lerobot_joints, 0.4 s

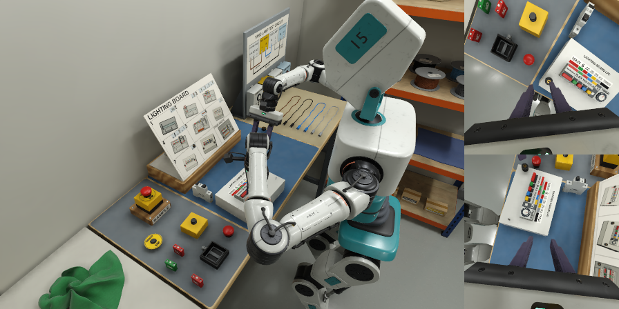R joints 95 34 -84 106 -81 77 -12, 440 -33 134, 6 34 -94, 99 -10 2, 46. L joints 91 61 -77 128 -84 102 97, 359 249 122, 5 4 -100, 50 -87 -2, 42. Torso joints 339. Base. Camera 111 895 926, 33 -69 -65, -91 -42 -2
{"right_j1.pos": 94.9, "right_j2.pos": 34.2, "right_j3.pos": -84.5, "right_j4.pos": 105.9, "right_j5.pos": -80.8, "right_j6.pos": 76.7, "right_j7.pos": -12.5, "right_grip.pos": 36, "left_j1.pos": 91.0, "left_j2.pos": 60.9, "left_j3.pos": -77.0, "left_j4.pos": 127.8, "left_j5.pos": -84.5, "left_j6.pos": 102.0, "left_j7.pos": 96.8, "left_grip.pos": 33, "t1.pos": 339.3, "forward.pos": 0.0, "left.pos": 0.0, "turn_left.pos": 0.0}

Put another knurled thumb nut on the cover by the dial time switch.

{"right_j1.pos": 95.6, "right_j2.pos": 43.2, "right_j3.pos": -84.9, "right_j4.pos": 101.2, "right_j5.pos": -78.8, "right_j6.pos": 85.6, "right_j7.pos": -28.1, "right_grip.pos": 36, "left_j1.pos": 88.9, "left_j2.pos": 57.3, "left_j3.pos": -77.9, "left_j4.pos": 122.6, "left_j5.pos": -84.4, "left_j6.pos": 100.0, "left_j7.pos": 97.9, "left_grip.pos": 33, "t1.pos": 338.6, "forward.pos": 0.0, "left.pos": 0.0, "turn_left.pos": 0.0}
